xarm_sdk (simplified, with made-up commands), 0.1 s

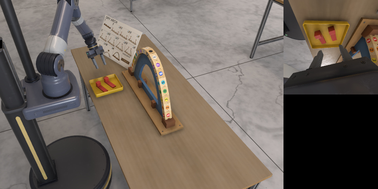R 371 280 152, 19 -46 -87, 92 38 0, 55. Base. Camera 84 -1156 1170, 28 69 -67, 93 -38 1
arm.set_servo_cartesian([371.1, 280.0, 151.6, -179.9, 30.0, 112.6])
arm.set_gripper_position(428)
base.move(0.0, 0.0, 0.0)

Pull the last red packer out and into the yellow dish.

arm.set_servo_cartesian([371.4, 279.8, 151.2, -179.8, 30.1, 112.5])
base.move(-0.1, 0.0, 0.0)
